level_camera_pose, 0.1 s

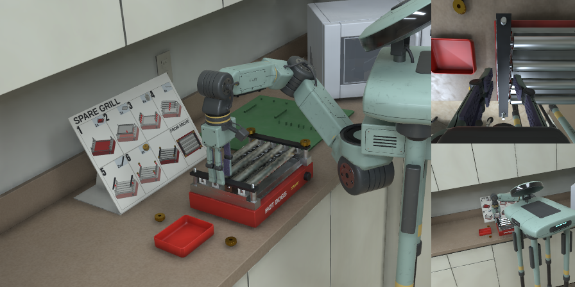R -38 763 1458, 0 100 0, 59 0 81, 38. Base. Camera 894, -3 42 91, 100 7 0
R491691615500600500559500581038 B500500500

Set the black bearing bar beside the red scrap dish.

R491693614500600500559500581038
